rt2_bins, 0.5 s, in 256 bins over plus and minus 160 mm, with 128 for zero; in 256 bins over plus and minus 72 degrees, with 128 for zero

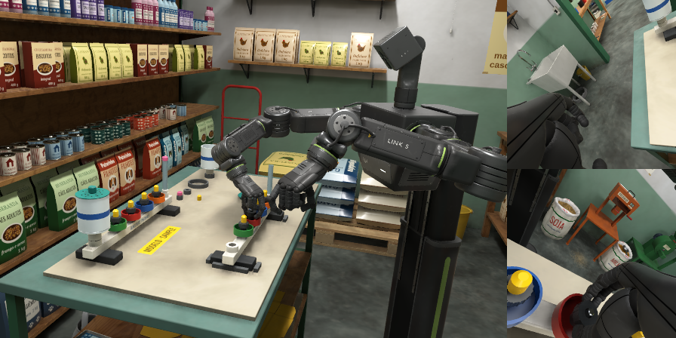R 513 1 104, 0 0 -100, -69 73 0, 26, tips 13 18 104, 20 56 106, 5 58 105, -8 34 55, -18 33 50. L 531 406 264, 0 -1 -100, -98 -20 1, 28, tips 13 -11 90, 13 -67 92, 5 -37 62, -9 -34 55, -18 -33 50. Base. Camera 814 1207 598, -23 -93 -28, -97 23 5

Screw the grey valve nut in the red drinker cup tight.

0 129 129 128 128 127 79 191 128 128 128 128 126 127 128 123 128 128 128 128 128 128 128 128 128 128 128 128 128 164 128 128 128 128 128 128 128 128 128 128 128 128 128 128 128 128 128 128
